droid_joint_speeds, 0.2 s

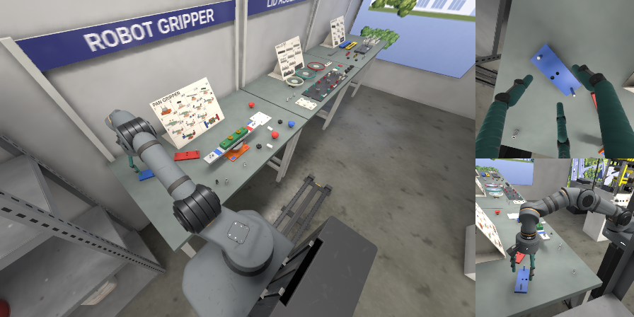R joints -17 18 64 52 -21 75 89, 709 37 70, 0 0 -100, 93 -36 0, 95. Torso joints 813. Base. Camera -7 113 793, 44 -47 -77, -73 -69 0

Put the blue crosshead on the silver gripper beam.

[0.01, 0.00, 0.00, -0.01, 0.00, 0.01, 0.00, 0.26, 0.000, 0.000, 0.000, 0.00]
